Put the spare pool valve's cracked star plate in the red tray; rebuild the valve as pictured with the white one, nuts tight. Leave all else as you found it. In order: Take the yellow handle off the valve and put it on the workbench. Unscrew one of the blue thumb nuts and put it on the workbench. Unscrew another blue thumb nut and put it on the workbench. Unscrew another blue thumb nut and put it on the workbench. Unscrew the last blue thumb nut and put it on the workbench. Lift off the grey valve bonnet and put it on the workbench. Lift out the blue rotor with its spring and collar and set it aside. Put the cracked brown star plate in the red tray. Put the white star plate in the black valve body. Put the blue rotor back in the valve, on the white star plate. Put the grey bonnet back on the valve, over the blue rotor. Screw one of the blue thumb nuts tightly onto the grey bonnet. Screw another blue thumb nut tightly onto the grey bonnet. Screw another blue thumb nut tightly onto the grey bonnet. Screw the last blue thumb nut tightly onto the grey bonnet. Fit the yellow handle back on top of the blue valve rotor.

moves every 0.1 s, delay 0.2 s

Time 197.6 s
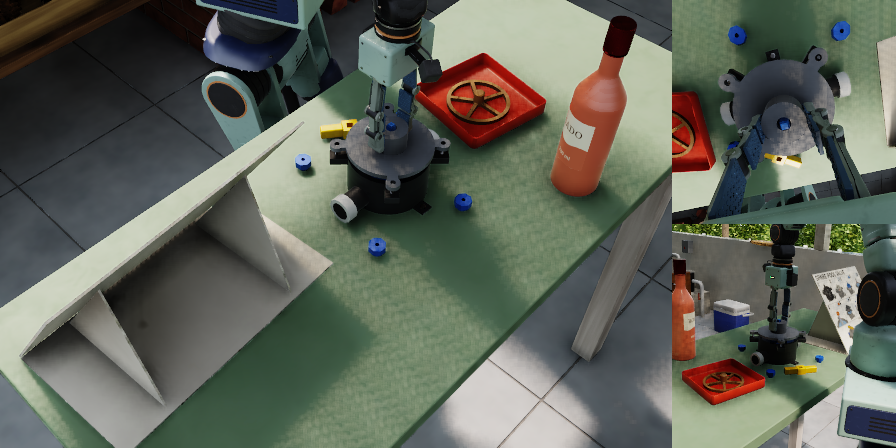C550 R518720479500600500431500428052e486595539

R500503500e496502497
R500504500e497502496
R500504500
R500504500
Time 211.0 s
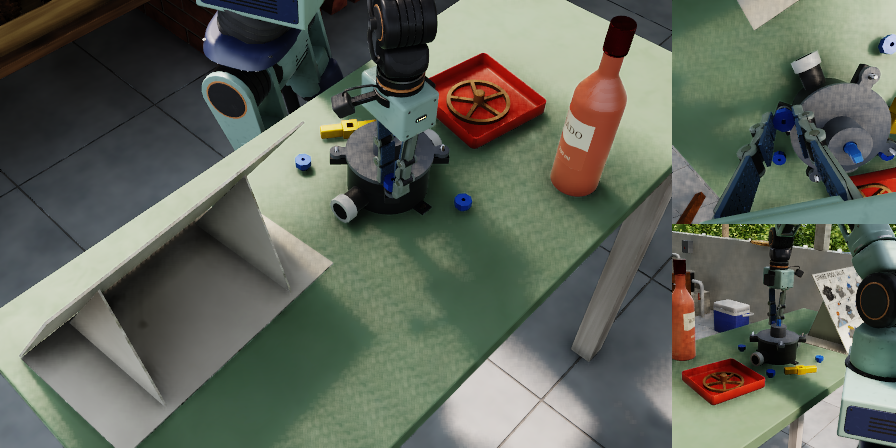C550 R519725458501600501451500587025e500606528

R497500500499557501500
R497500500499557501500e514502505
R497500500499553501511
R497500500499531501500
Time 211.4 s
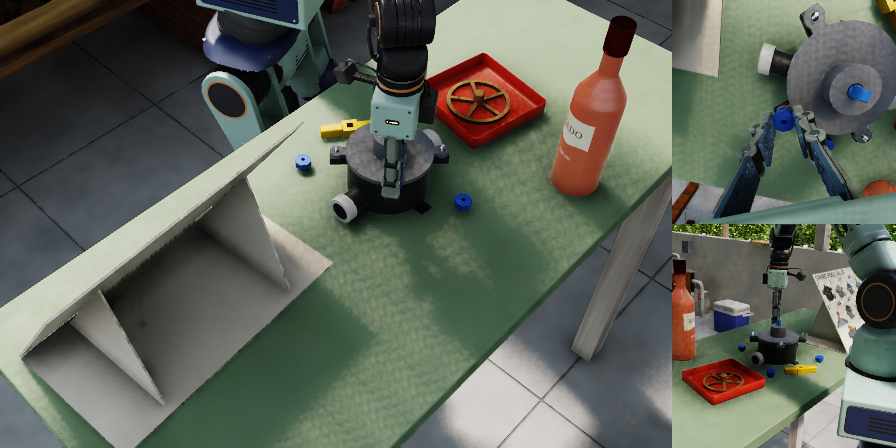C550 R519725458501600500533499594025e507607530

R499500500499502501500
R501500500500473501500
R501500500500453501500
R500500499500446500500
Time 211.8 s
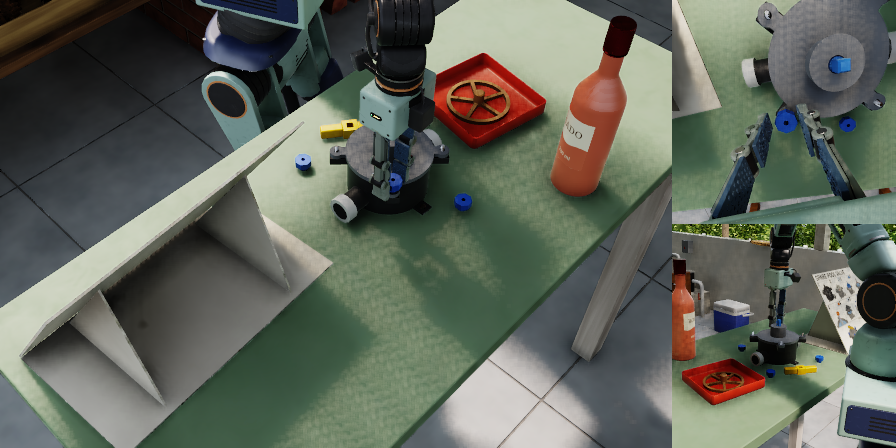C550 R518725458500600500558500581036e510608531

R500500500501444500500
R500500500501444501500
R500500500500443501500
R500500500500443500500
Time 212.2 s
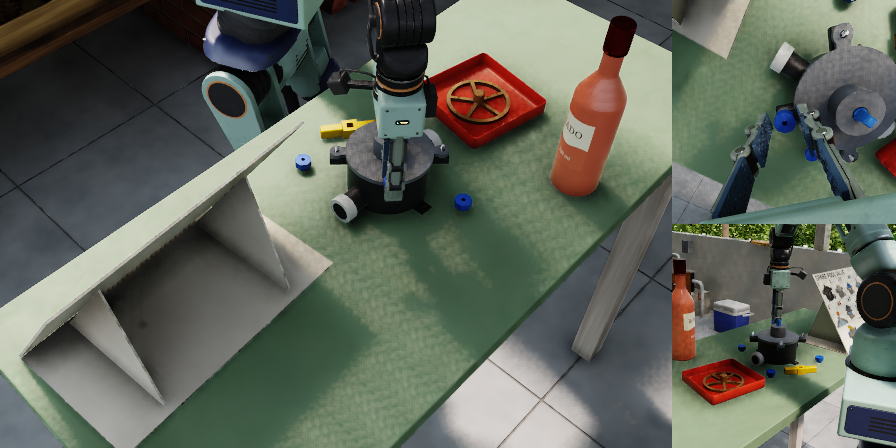C550 R518725458500600500483500599036e504607529

R499500500501444500500
R500500500501445500500
R501500500500444500500
R500500500500444500500e482500494
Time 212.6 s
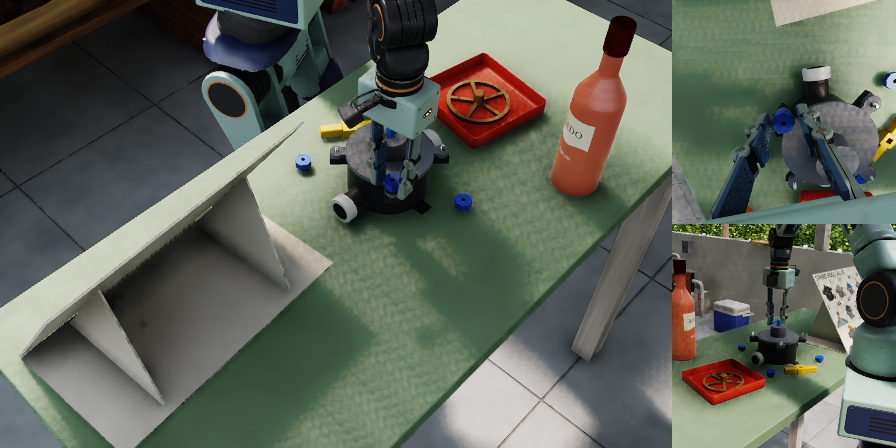C550 R518725457500600500415500553036e498606527

R500500500500443501500
R500500500500444501500
R501500500500445500500
R500500500501444500500
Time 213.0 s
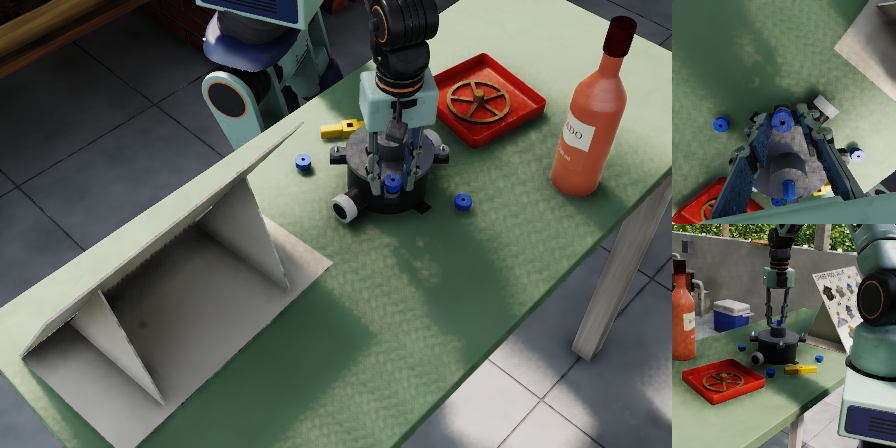C550 R518724457500600499404500472036e491606525

R499501500501443501500
R500501500500444501500
R501500500500444500500e482504494
R500500500500445500500
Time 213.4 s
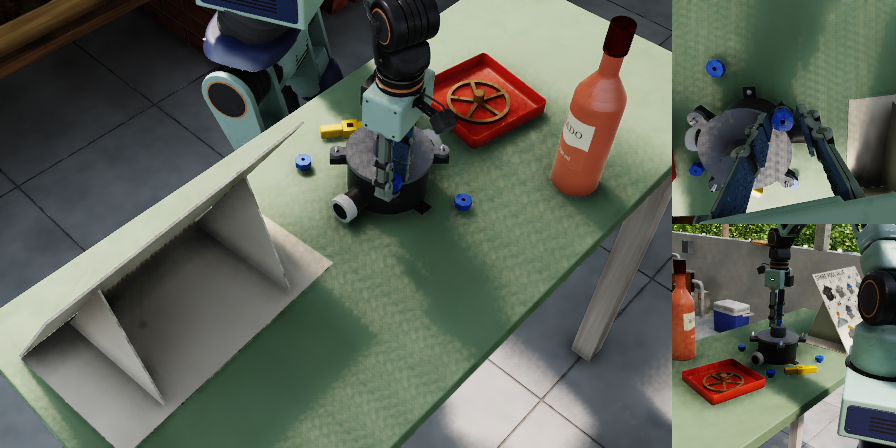C550 R518725457500600500457500410036e485607523

R499500500500443500500
R500500500500444500500
R500500500500445500500
R500500500500445500500
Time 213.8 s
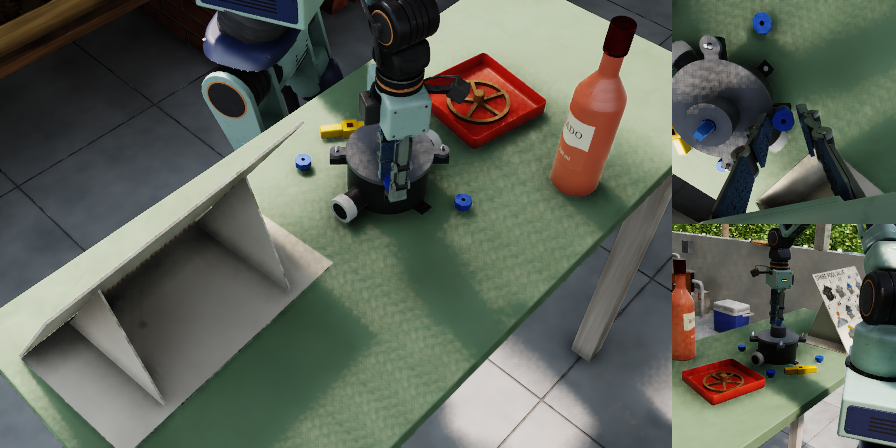C550 R518724458500600500538500407036e478608520

R500500500500444501500
R501501500500444501500e482509492
R501501500500448500500
R500500500500467500500
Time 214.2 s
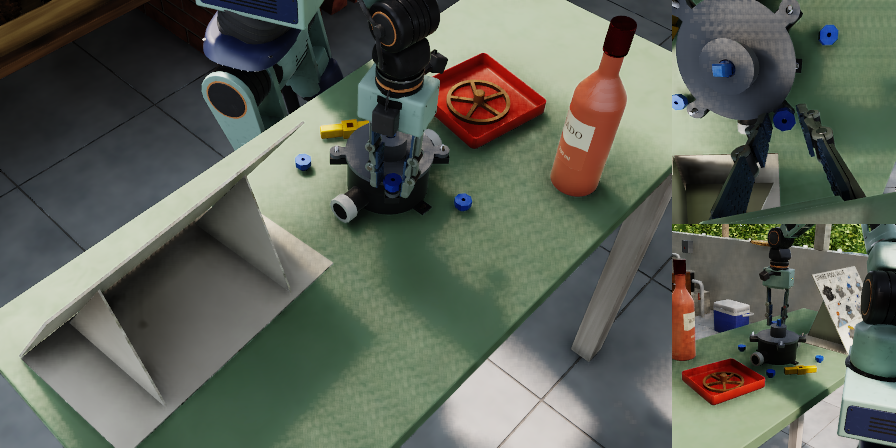C550 R518724458500600500594500465036e472611518

hold
R501500501500498500500
hold
hold
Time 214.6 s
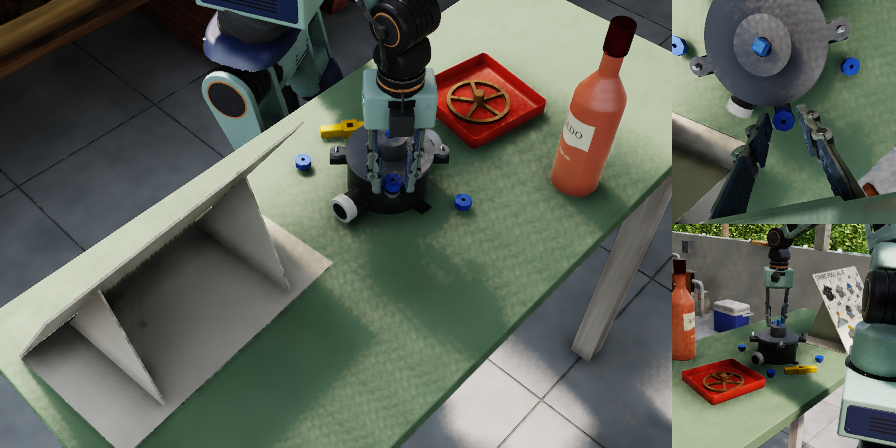C550 R518724457500600500600500505036e467613516

R500500500500504500483
R500500500500511500500
R500500500500528499500
R500500499500546499500
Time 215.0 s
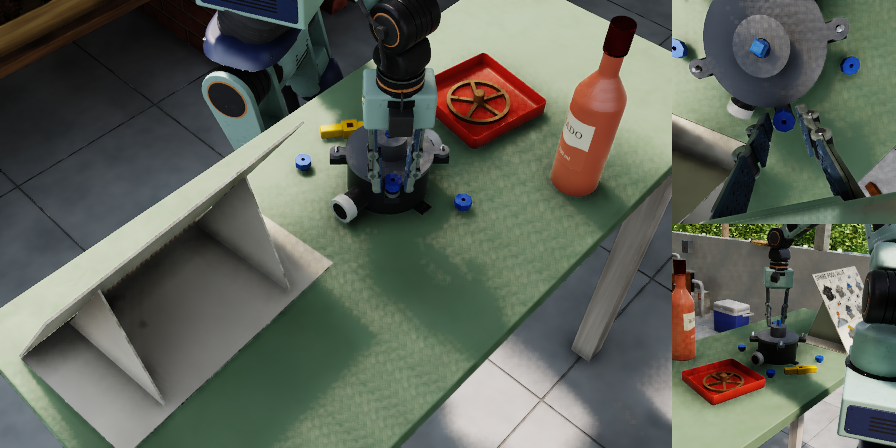C550 R518725458500600500600500501030e467613516

R500500499500554500500
R500500499500556500500
R500500499500556499500
R500500499500557499500
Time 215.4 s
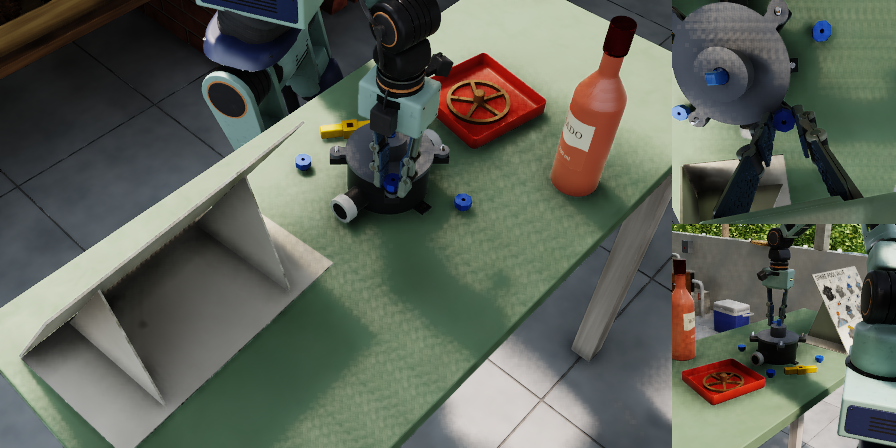C550 R518725458500600500579500439026e473611518

R499500499500556499500e513495506
R499500499499557500500
R499500499499557500500
R499500499499556499500
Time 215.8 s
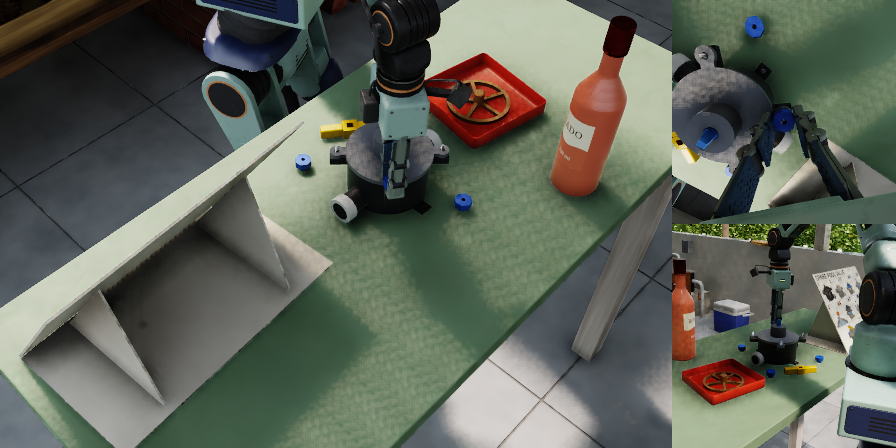C550 R518725458500600500507500400026e480608520

R499500499499556500500
R499500499499556500500e512498505
R499500499499556500500
R499500499499556500500
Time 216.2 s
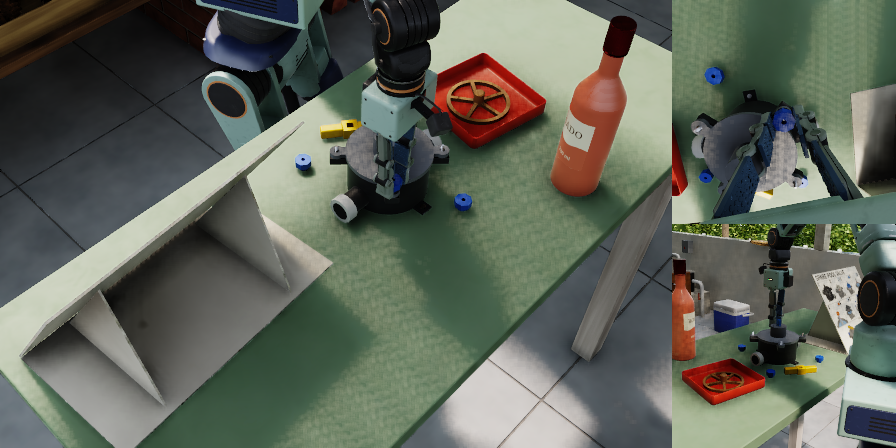C550 R518725458500600500430500428026e487606523

R499500499499557500500
R499500499499555500500
R499500499499556500500
R498500499499556500500
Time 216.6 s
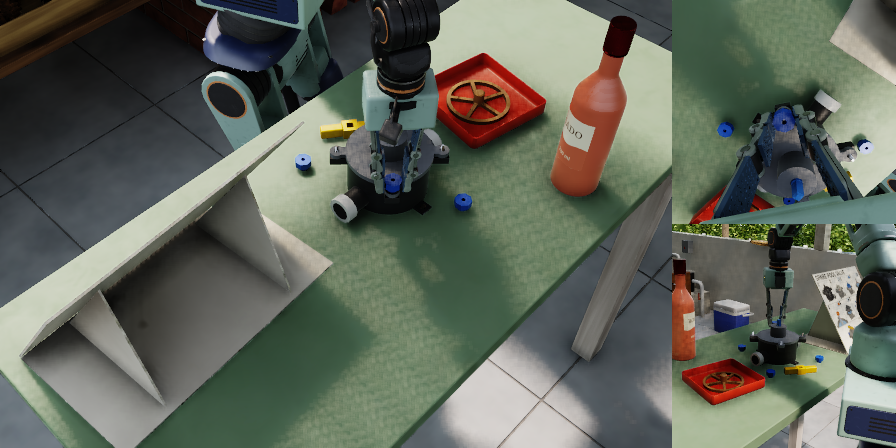C550 R519725458500600501400500504026e492606525

R498500499499557500500
R498500499498556500500
R498500499498555500500e511499506
R498500499498555500500
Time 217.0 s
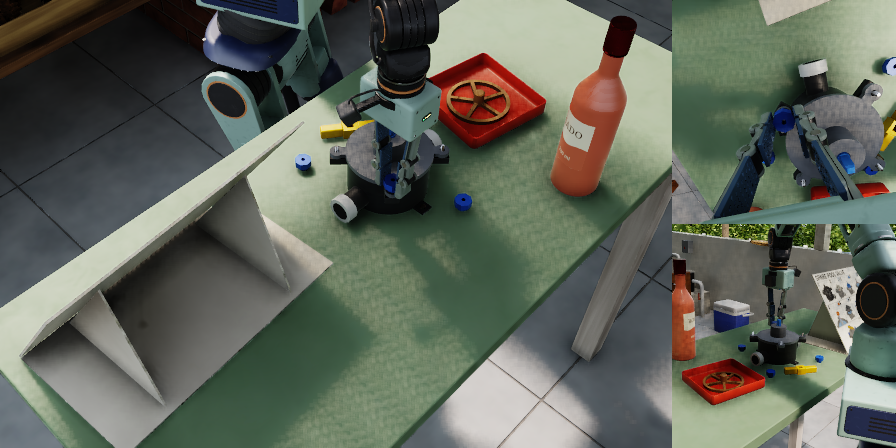C550 R519725458500600501436499577026e499606527

R498500499498557500500
R498500499498555500500
R498500499498555501500
R498499500498552501510
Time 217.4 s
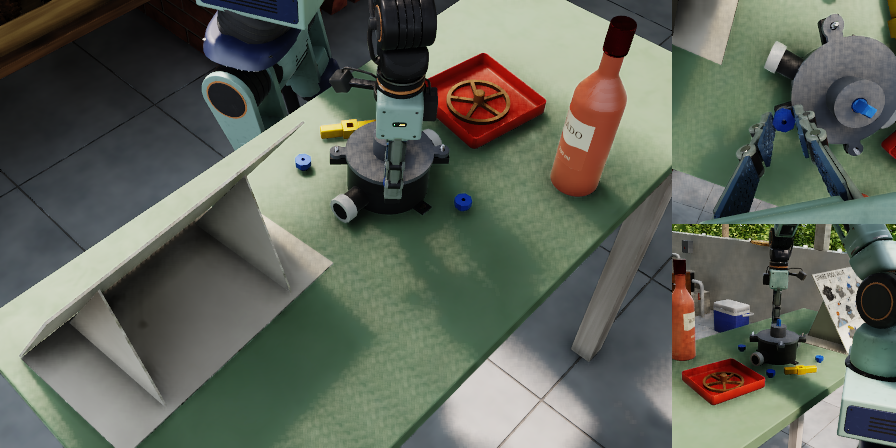C550 R519725458501600501513499599026e505607529

R498499500498530501500
R498499500498502501500
R499500500499474501500
R500501500500454501500
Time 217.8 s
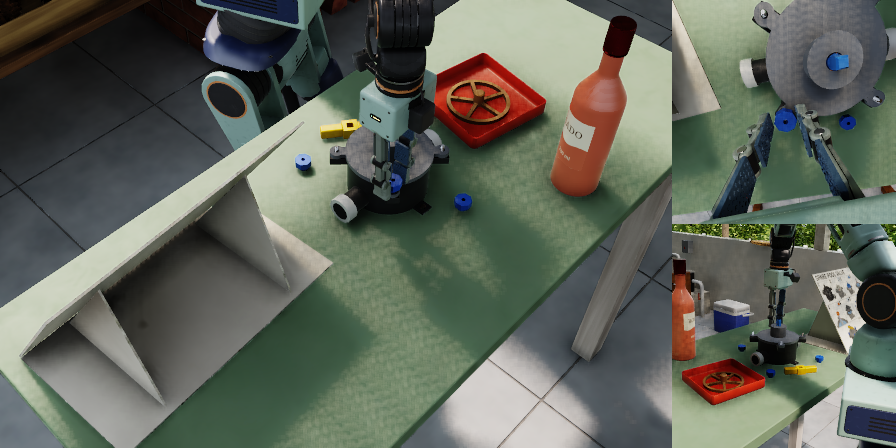C550 R518725457501600500565499576037e511608531

R501501500501445501500
R501500501500443501500
R500500500500444500500
R500500500501445500500e481497494
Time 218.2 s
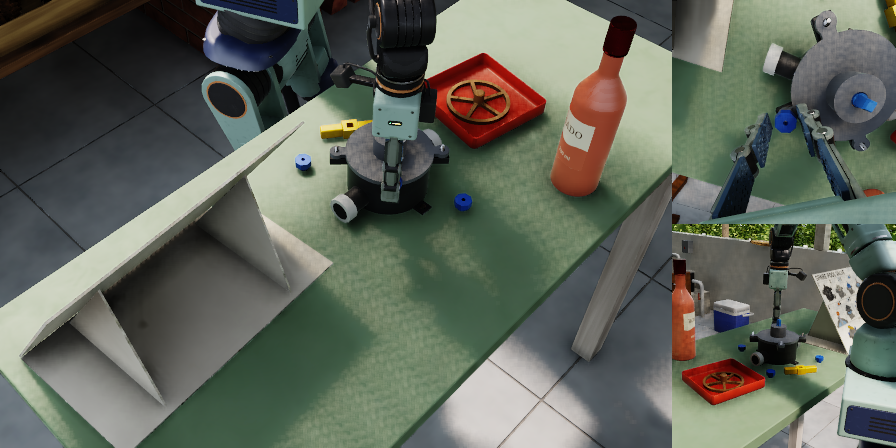C550 R518725457500600500502500600036e507607530

R500500500501445500500
R500500500500445500500
R500500501500445501500
R500500500500444501500
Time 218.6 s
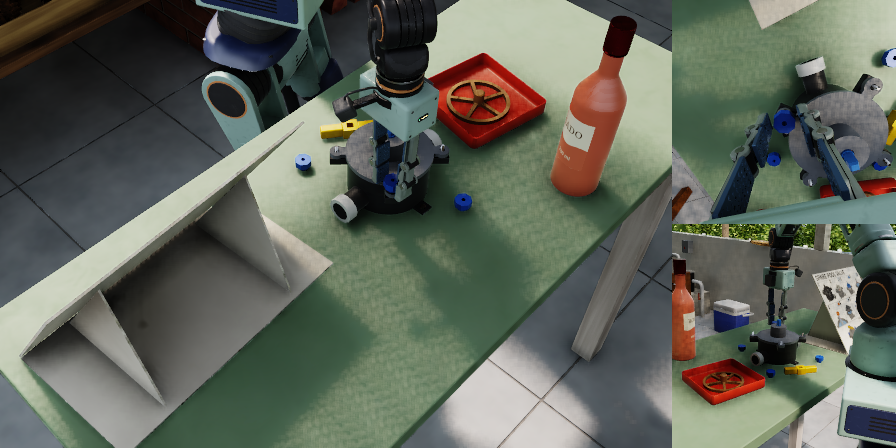C550 R518725457500600500428500569036e499606528

R500500500501445500500
R500500500501444500500
R500500500500444500500
R501500500500444500500e483502494
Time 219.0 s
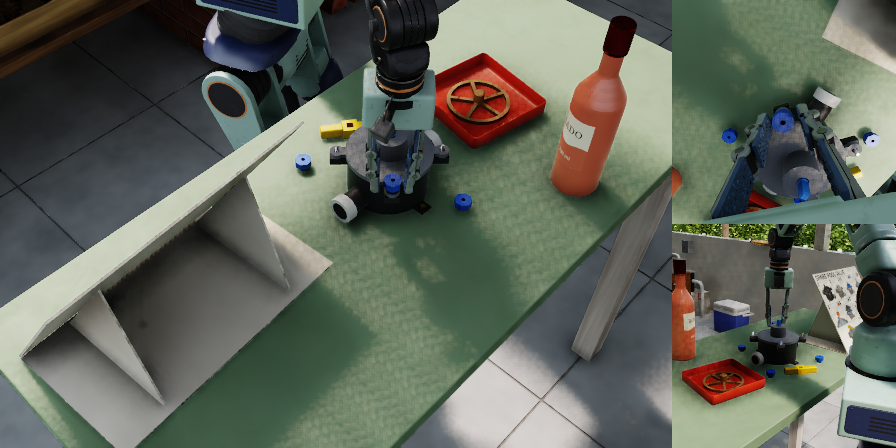C550 R518725457500600500400500493036e493606526

R500500500500443501500
R500501500500444501500
R501501500500444500500
R500500500500445500500
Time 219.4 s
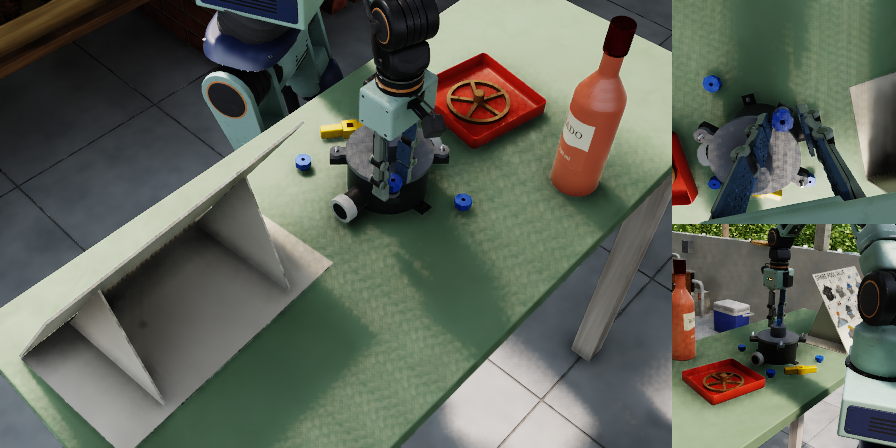C550 R518725457500600500439500421036e487606523

R499500500500444500500
R500500501500444501500e482506493
R501500500500445501500
R500500500500444500500
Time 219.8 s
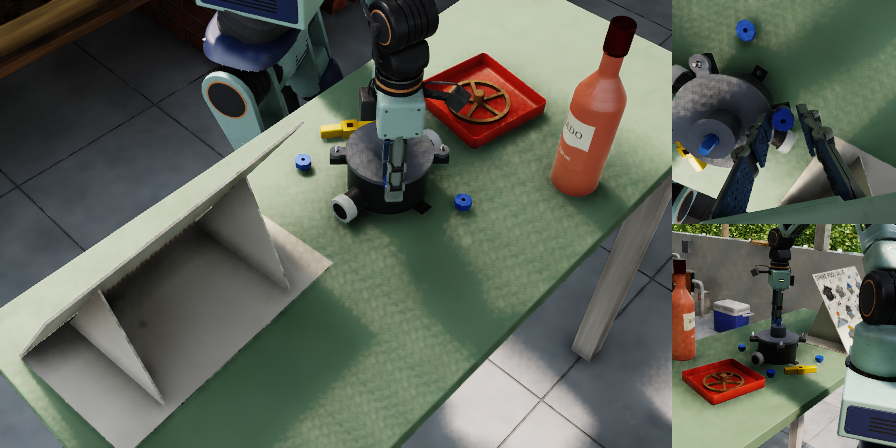C550 R518725458500600500517500401036e480608521

R500500500500444500500
R500500500500444501500
R501501500500444501500
R500501500500448500500
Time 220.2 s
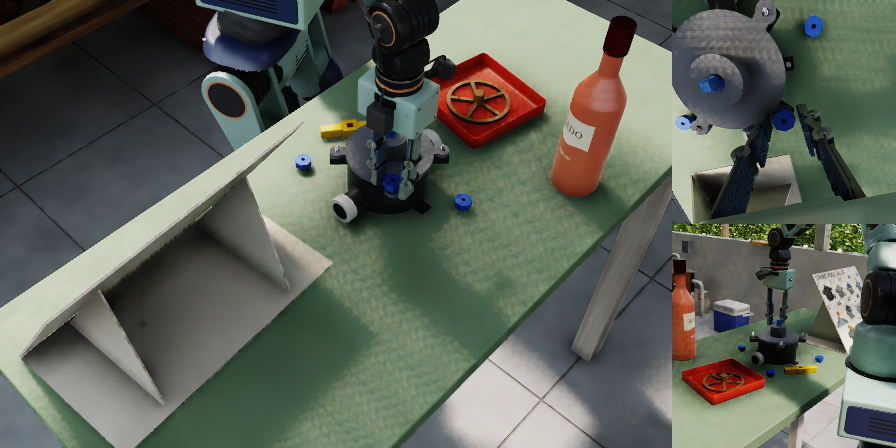C550 R518725458500600500585500447036e473610518

R500500500500468500500
R500500500500489500500
hold
R500500500
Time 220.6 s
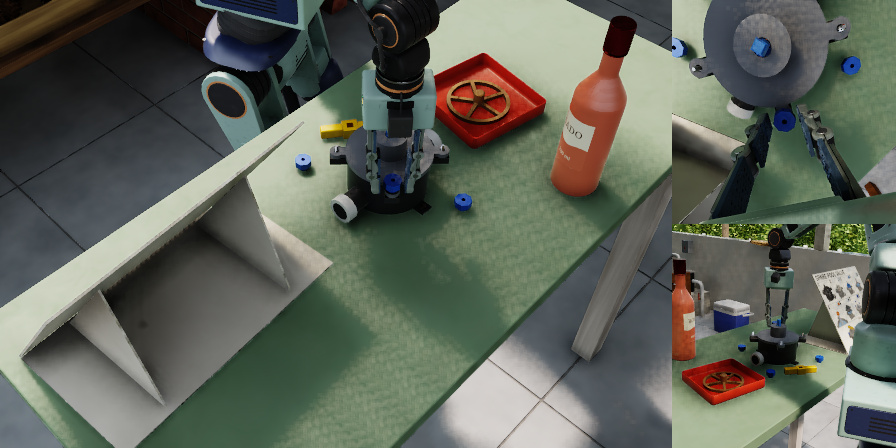C550 R518725457500600500600500504036e468613516

R500500500500501500483
R500500500500504500500
R500500500500510500500
R500500500500528500500
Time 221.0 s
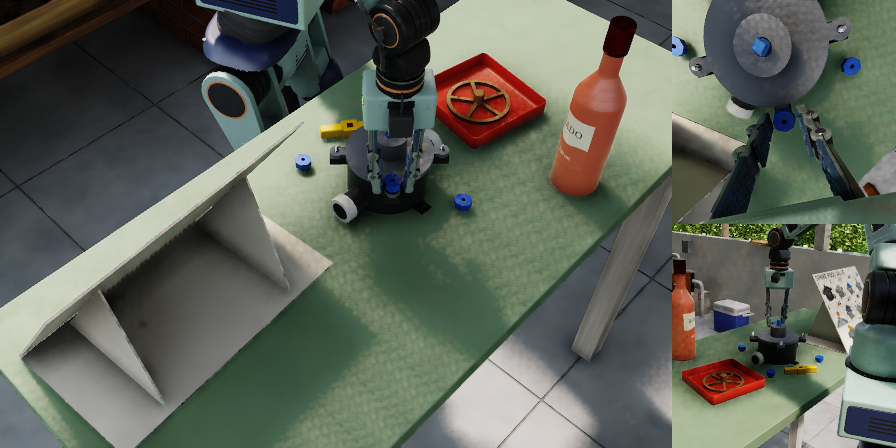C550 R518725458500600500600500503030e468613516

R500500500500546499500
R500500500500555499500e512493505
R500500500500555499490
R500500500500555499500
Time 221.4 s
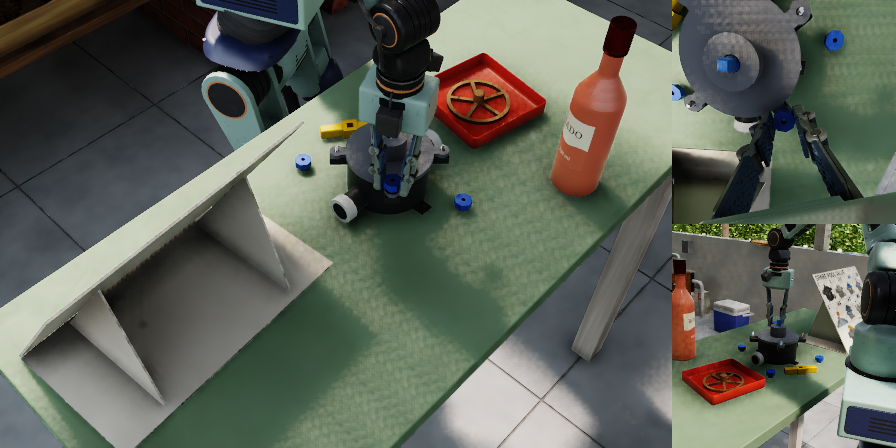C550 R518725458500600500589500455026e471611517

R500500500500556499500
R500500500499556499500
R500500499499557499500
R500500499499556499500
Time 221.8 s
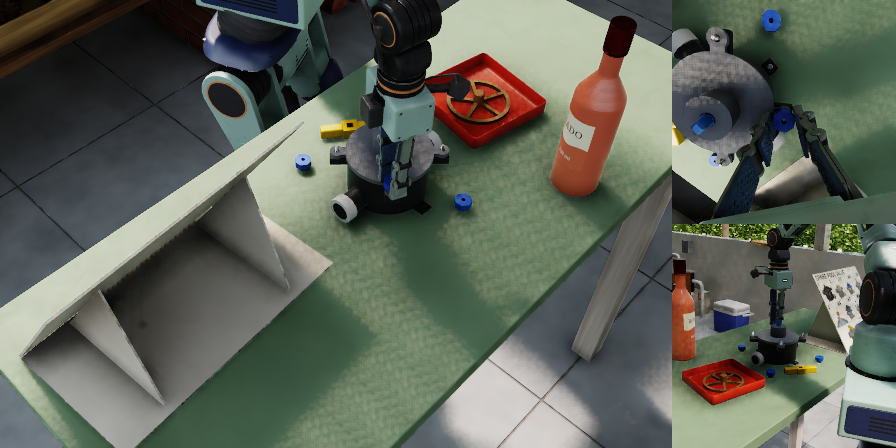C550 R518725458499600500528501404026e478609520

R500500499499556499500
R499500499499555499500e511496506
R499500499498556499500
R499500499498556500500
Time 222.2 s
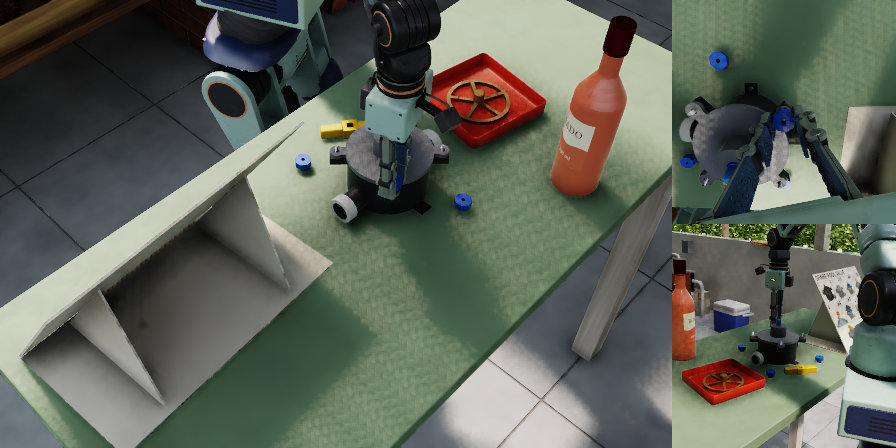C550 R518725458500600501447501415026e485607522

R499500499499555500500
R499500499499556500500
R499500499499556500500
R499499499499556500500e512499506
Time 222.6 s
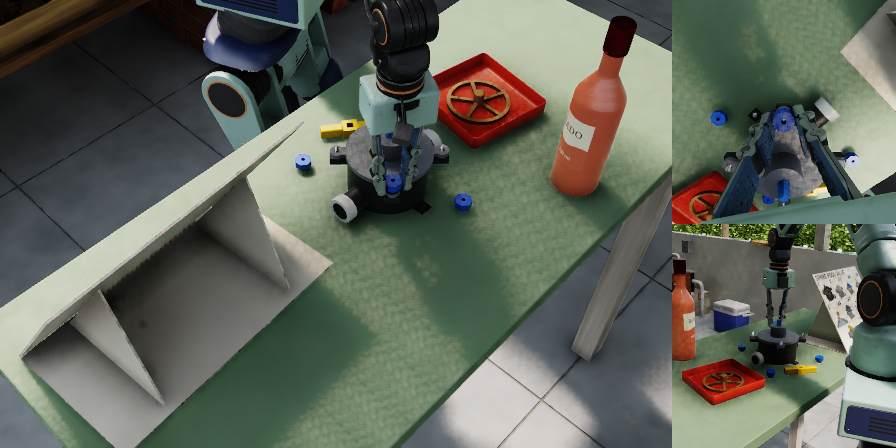C550 R519725458500600501402501482026e491606524

R498499499499556500500
R498499499499555500500
R498499499499557500500
R498499499499556500500
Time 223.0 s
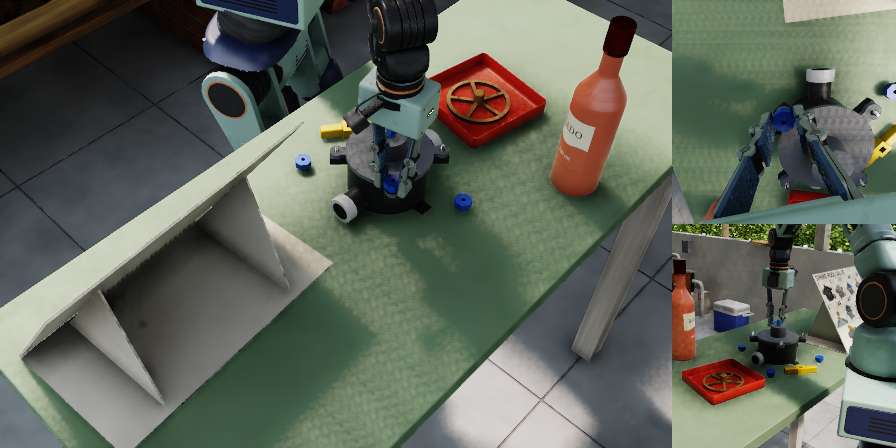C550 R519725458501600501421500561026e497606527

R498499499499555500500
R498499499499556501500
R497499499499556501500e514501505
R497499499499556500500
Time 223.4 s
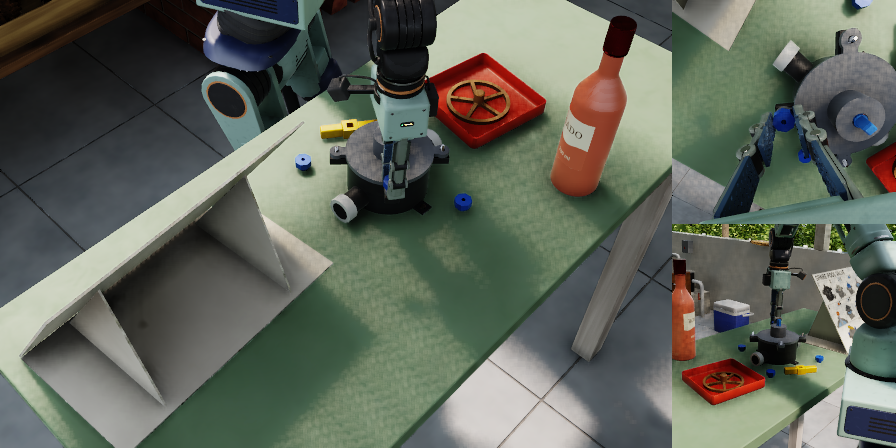C550 R519725458501600501492499600026e504607529

R497499500499551501510
R497499500499529501500
R499499500499502500500
R500500500500474500500
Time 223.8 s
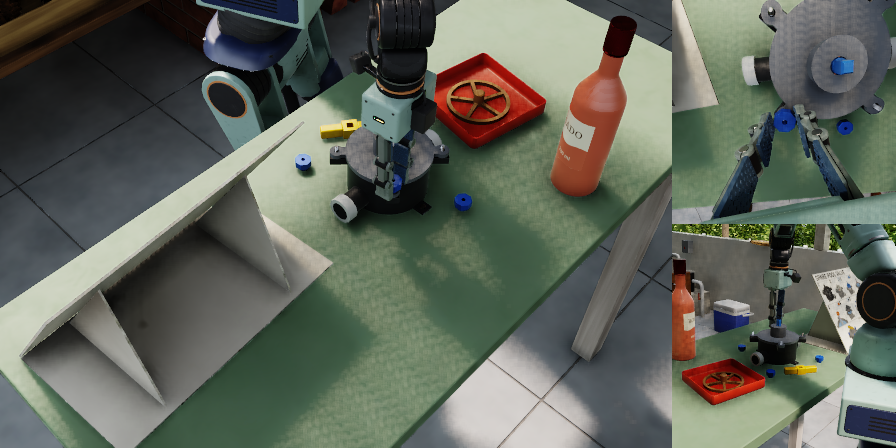C550 R518725457500600500563500577033e510608531

R500501501500454501500
R500501500500445501500
R500500500500444501500
R500500500500444500500
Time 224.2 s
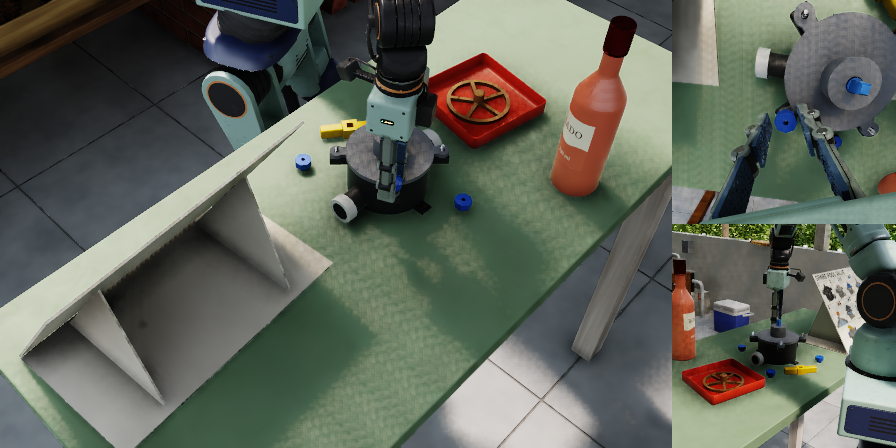C550 R518725458500600500524500597036e508607530

R500500501501444500500
R500500500501444501500
R501500499500444501500e482499494
R501500500500444500500
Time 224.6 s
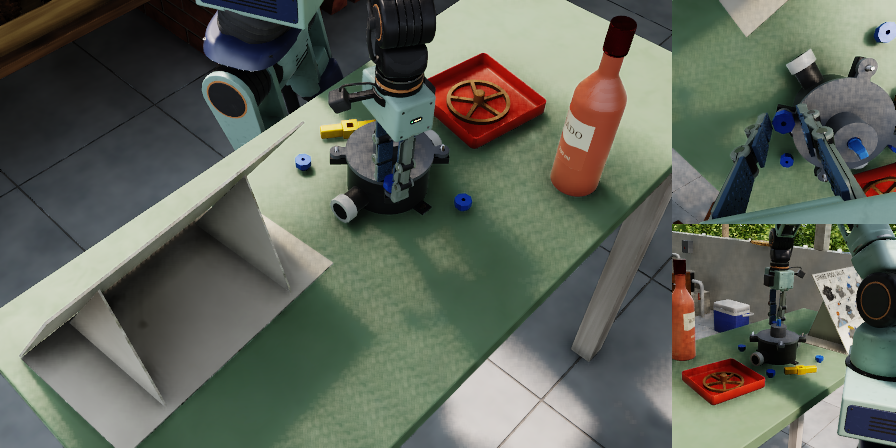C550 R518725458500600500444500583036e502606528

R499500500501444500500
R500500500501444500500
R501500500500444500500
R500500500500444500500
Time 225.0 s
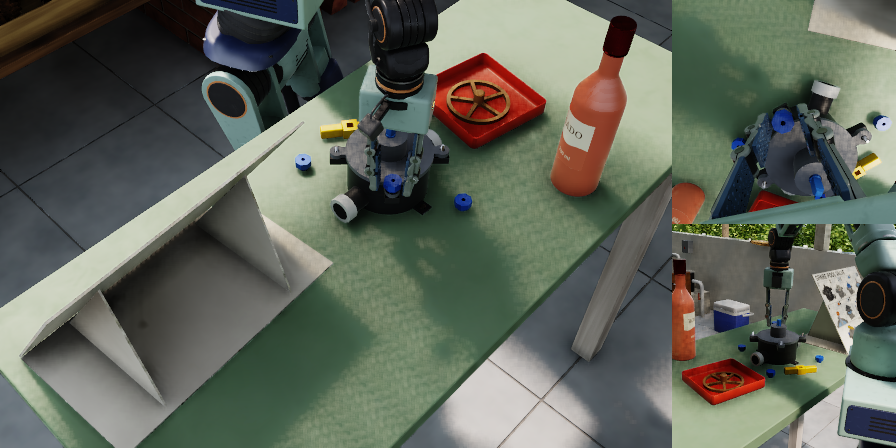C550 R518725457500600500401500514036e494606526

R500500500500445501500
R500500500500445501500
R500500501500444500500
R500500501500444500500
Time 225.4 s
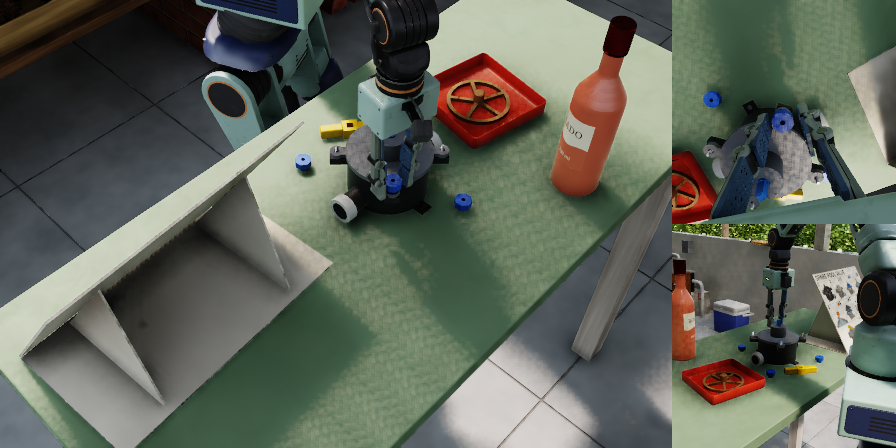C550 R518725457500600500423500436036e488606524

R500501500500444501500
R500501500500443501500e482506492
R500500500500444500500
R500499499500444500500
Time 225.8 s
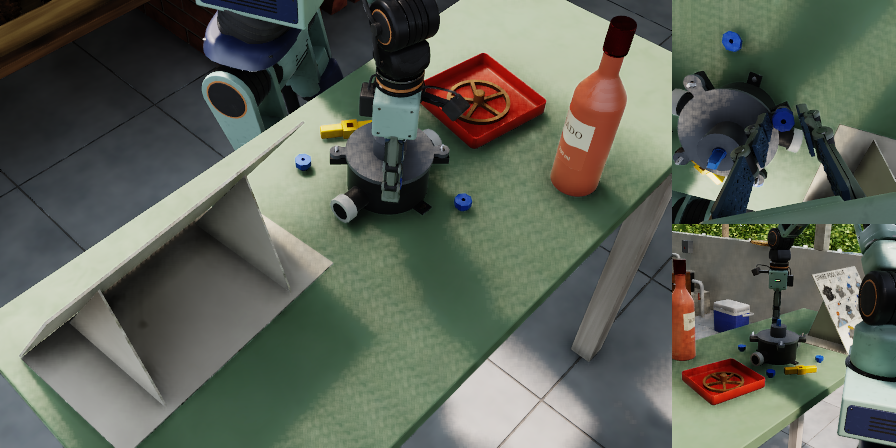C550 R518725458500600500496500400036e482607522

R501500500500445501500
R501501500500444501500
R500500500500443500500
R499500500500445500500
